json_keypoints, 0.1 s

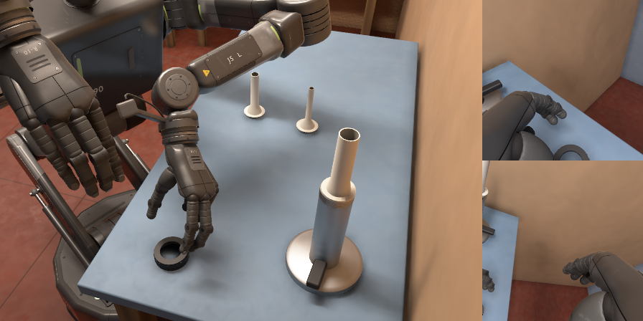R 469 -231 304, 0 0 -100, 100 0 0, 96, tips 15 -12 123, 21 106 124, 4 106 125, -13 107 122, -28 104 102. L 472 -137 76, 0 -52 -85, -100 0 0, 81, tips 15 1 125, 24 -94 125, 7 -95 126, -10 -41 66, -21 -39 60. Base. Camera 885 -382 663, -52 51 -68, 71 71 -1
{"right": {"points": [469.1, -231.1, 423.9, 410.9, -230.8, 304.0, 526.9, -230.9, 303.8], "thumb": [14.9, -12.0, 123.1], "index": [21.1, 105.6, 124.2], "middle": [3.9, 106.3, 125.3], "ring": [-12.6, 106.7, 121.6], "little": [-28.2, 104.4, 102.2]}, "left": {"points": [471.7, -74.8, 178.8, 421.3, -137.3, 76.4, 521.9, -137.3, 76.3], "thumb": [14.9, 1.2, 124.5], "index": [24.2, -94.2, 125.4], "middle": [6.6, -94.6, 125.6], "ring": [-9.7, -40.6, 65.6], "little": [-21.4, -38.8, 59.7]}, "base": [0.0, 0.0, 0.000]}

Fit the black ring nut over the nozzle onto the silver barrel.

{"right": {"points": [469.3, -231.2, 423.8, 411.0, -231.0, 304.0, 527.0, -231.1, 303.7]}, "left": {"points": [469.7, -73.4, 154.8, 418.9, -139.0, 54.5, 520.1, -139.0, 54.3], "thumb": [15.0, 1.4, 124.5], "index": [24.2, -94.4, 125.4], "middle": [6.6, -94.8, 125.6], "little": [-21.2, -38.8, 59.7]}, "base": [-0.1, 0.0, 0.000]}
